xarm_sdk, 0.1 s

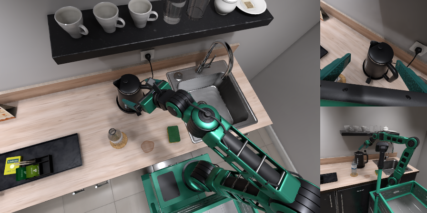R 701 179 318, 62 35 -70, 49 -87 0, 128. Camera 376 246 970, 32 -20 -92, -31 -95 10
arm.set_servo_cartesian([700.8, 178.7, 318.0, 179.9, -45.8, 29.6])
arm.set_gripper_position(850)

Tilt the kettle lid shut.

arm.set_servo_cartesian([698.7, 176.7, 319.3, 179.9, -45.7, 29.5])
